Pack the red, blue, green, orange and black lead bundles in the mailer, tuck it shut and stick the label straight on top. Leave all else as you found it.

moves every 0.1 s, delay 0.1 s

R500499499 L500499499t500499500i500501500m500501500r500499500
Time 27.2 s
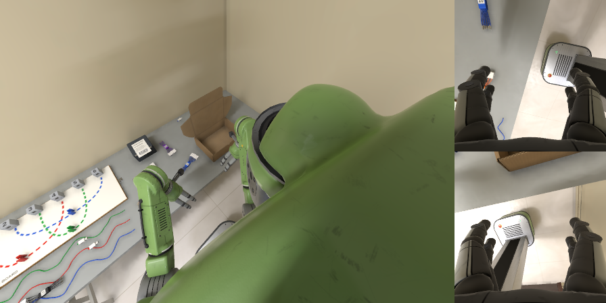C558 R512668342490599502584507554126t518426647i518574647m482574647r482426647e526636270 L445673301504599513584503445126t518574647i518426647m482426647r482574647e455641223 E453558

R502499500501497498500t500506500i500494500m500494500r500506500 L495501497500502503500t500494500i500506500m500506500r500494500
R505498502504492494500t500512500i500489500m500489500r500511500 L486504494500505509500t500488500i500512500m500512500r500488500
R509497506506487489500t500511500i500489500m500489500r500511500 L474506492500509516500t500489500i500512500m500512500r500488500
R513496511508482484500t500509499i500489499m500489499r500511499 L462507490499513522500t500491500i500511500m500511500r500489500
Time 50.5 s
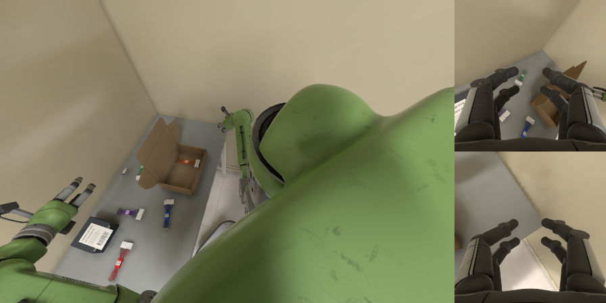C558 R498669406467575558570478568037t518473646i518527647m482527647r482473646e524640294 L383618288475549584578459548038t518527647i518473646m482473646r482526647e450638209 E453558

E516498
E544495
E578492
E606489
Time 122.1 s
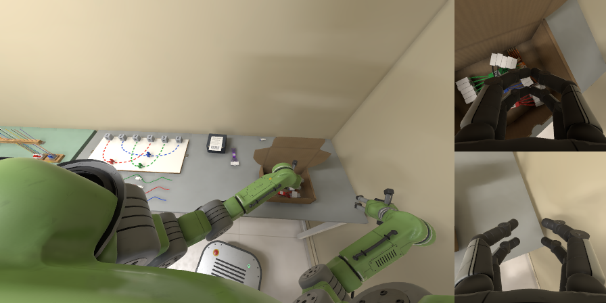C554 R656669306539575554591478465037t518473646i518527647m482527647r482473646e566640236 L589683336551582525579466449000t518508645i518493644m482493644r482507645e491630280 E519553

L511504492489492496500
L507509492491494497500m500496502
L503513493495497498500i500498501r500502500
L500516494
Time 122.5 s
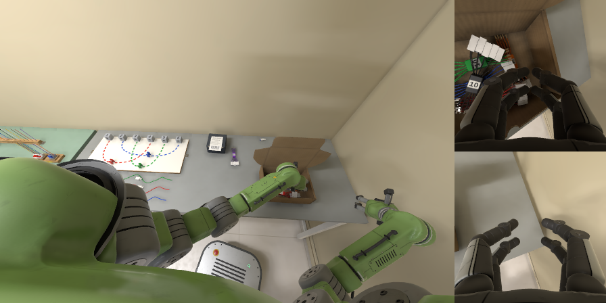C554 R656669306539575554591478465037t518473646i518527647m482527647r482473646e566640236 L593687333553583518582455464004t518510647i518490646m482490647r482510647e494629281 E519553

L498515495
L498511497
L499508499
L499505499
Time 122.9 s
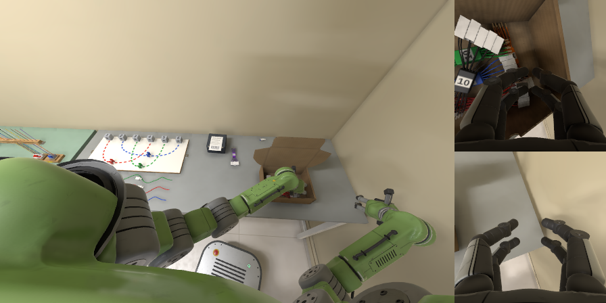C554 R656669306539575554591478465037t518473646i518527647m482527647r482473646e566640236 L593693331554583517582454465004t518510647i518490647m482490647r482510646e494630281 E519553

hold
hold
Lm500497501
Lm500496501
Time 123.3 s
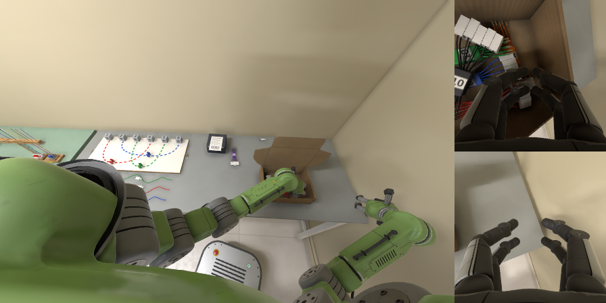C554 R656669306539575554591478465037t518473646i518527647m482527647r482473646e566640236 L594693331554583517582454465004t518510647i518490647m482492646r482511646e494630281 E519553

L499501500m500496502
L499501502m500495502
L498501504
L498502506m500494502
L498500506m500493503
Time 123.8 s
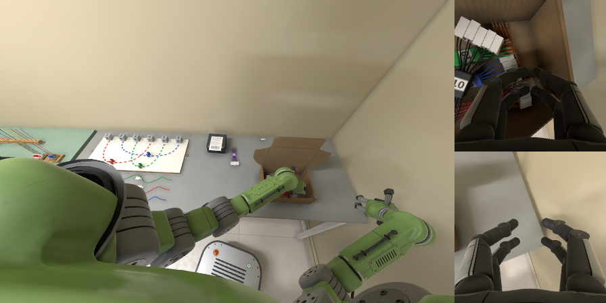C554 R656669306539575554591478465037t518473646i518527647m482527647r482473646e566640236 L594693333554583517582454465004t518510647i518490647m482492645r482511646e495629282 E519553

L498497505
L498488502m500492503
L498477499
L499471497m500501500
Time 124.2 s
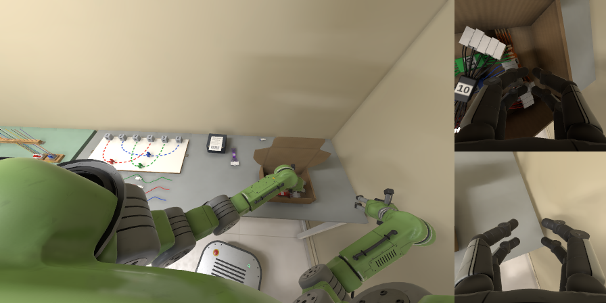C554 R656669306539575554591478465037t518473646i518527647m482527647r482473646e566640236 L593690334553583517582454465004t518510647i518490647m482486648r482511646e494628282 E519553

L499471497m500504498
L499480498
Lm500503499
hold
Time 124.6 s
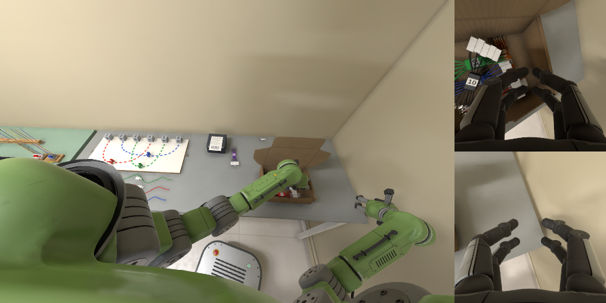C554 R656668306539575554591478465037t518473646i518527647m482527647r482473646e566640236 L593680333554583518582455465005t518510647i518490647m482489647r482511646e494627282 E519553

L499499500
hold
R494498500500499500500 L499495499
R489498502501497501500 L499490498t500501500i500499500m500499500r500501500
